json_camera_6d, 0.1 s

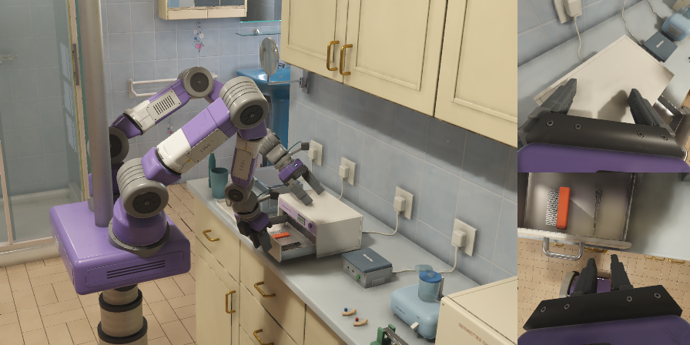R 11 208 1859, 28 76 58, 69 26 -67, 27. L 173 71 2037, 66 75 -7, -44 30 -84, 94. Camera 905, 2 -94 -35
{"right": {"position": [0.011, 0.208, 1.859], "rotation": [0.666, -0.590, 0.456, 0.693, 0.262, -0.672], "gripper": 0.027}, "left": {"position": [0.173, 0.071, 2.037], "rotation": [0.609, -0.590, -0.530, -0.441, 0.304, -0.845], "gripper": 0.094}}

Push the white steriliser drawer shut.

{"right": {"position": [0.015, 0.208, 1.861], "rotation": [0.663, -0.600, 0.447, 0.692, 0.265, -0.671], "gripper": 0.027}, "left": {"position": [0.173, 0.076, 2.039], "rotation": [0.616, -0.583, -0.529, -0.440, 0.302, -0.845], "gripper": 0.094}}
